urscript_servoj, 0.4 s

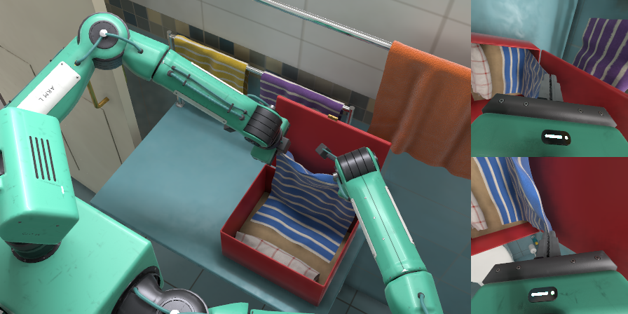R joints 86 65 -90 109 -111 69 -44, 629 -362 249, 43 1 -90, 90 3 43, 2. L joints 108 -6 -116 83 86 -64 4, 621 -142 247, 42 0 -91, 91 3 42, 2. Torso joints 689. Base. Camera -87 -480 1328, 48 31 -82, 53 -85 -1
servoj([1.5045, 1.1355, -1.5660, 1.9069, -1.9375, 1.2127, -0.7650]) # right
rq_move(249) # right
servoj([1.8851, -0.1013, -2.0323, 1.4509, 1.4953, -1.1113, 0.0617]) # left
rq_move(250) # left
set_torso([0.689])
set_base([0.000, 0.000, 0.0000])

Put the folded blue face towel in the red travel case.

servoj([1.4824, 1.1300, -1.5738, 1.8972, -1.9588, 1.1883, -0.7595]) # right
rq_move(255) # right
servoj([1.8748, -0.1122, -2.0586, 1.4428, 1.4876, -1.0857, 0.0724]) # left
rq_move(255) # left
set_base([0.000, 0.000, 0.0004])
